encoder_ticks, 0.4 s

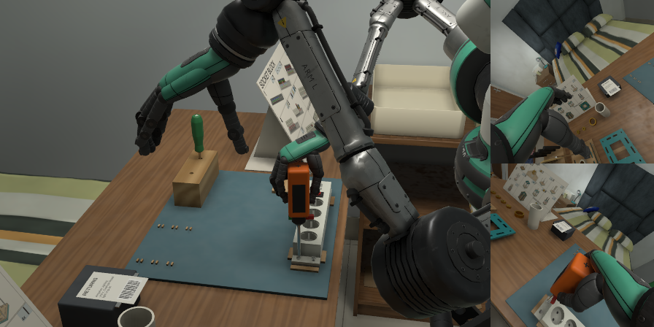R joints -47 134 42 135 44 -41 99, 415 -67 179, 5 18 -98, 95 28 10, 35, tips 22 14 124, 22 65 125, 3 63 125, -10 43 56, -22 42 51. L joints 93 56 -43 98 71 -106 31, 496 299 462, 1 -1 -100, -100 0 -1, 96, tips 15 12 123, 21 -106 124, 4 -106 125, -13 -107 122, -28 -104 102. Torso joints 300. Base. Camera 287 948 775, 20 -87 -45, -98 -20 -3
1512,3578,2526,3588,2549,1582,3172,35,22,14,124,22,65,125,3,63,125,-10,43,56,-22,42,51,3105,2688,1561,3164,2860,847,2399,96,15,12,123,21,-106,124,4,-106,125,-13,-107,122,-28,-104,102,300,0,0,2048

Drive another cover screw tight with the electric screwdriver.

1587,3556,2511,3599,2639,1599,3109,21,19,52,113,21,44,116,5,47,117,-11,42,56,-22,42,51,3104,2689,1562,3166,2861,847,2400,96,15,12,123,21,-106,124,4,-106,125,-13,-107,122,-28,-104,102,300,0,0,2048
